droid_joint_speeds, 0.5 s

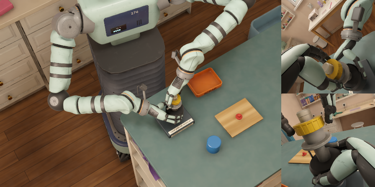R joints 45 35 -49 109 -147 37 -105, 471 64 96, -15 89 -42, 99 17 0, 63, tips 12 3 104, 17 77 105, 3 79 105. L joints 110 63 -94 114 105 -47 33, 471 60 186, 1 2 -100, -56 83 1, 52, tips 13 -7 104, 17 -72 105, 3 -72 105. Torso joints 242. Camera 1239 -251 1565, -52 12 -85, 34 94 -7

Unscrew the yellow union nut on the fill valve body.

[0.00, 0.00, 0.00, 0.00, 0.00, 0.00, 0.00, 0.40, 0.000, 0.000, 0.000, 0.000, 0.000, 0.000, 0.000, 0.000, 0.000, -0.47, -0.32, 0.59, -0.75, 1.46, -1.10, -2.13, 0.46, 0.000, -0.009, 0.000, 0.000, 0.008, 0.000, 0.000, 0.011, 0.000, 0.000]
